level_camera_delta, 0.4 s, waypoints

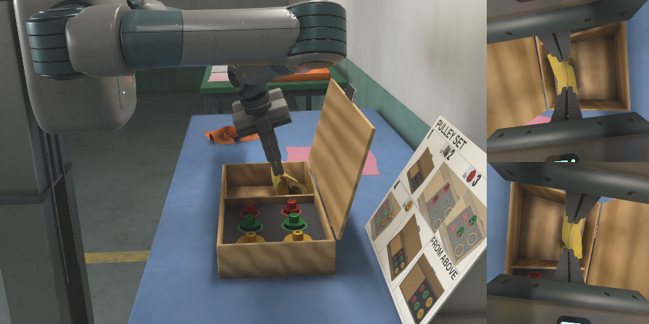R 65 469 1267, 26 96 14, 96 -26 2, 2. L 64 467 1356, 27 95 -14, -96 27 -2, 3. Base. Camera 1379, -1 33 94, 100 4 0

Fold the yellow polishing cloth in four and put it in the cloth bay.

R465529500500500511498 L465529500500500511497 B500500500
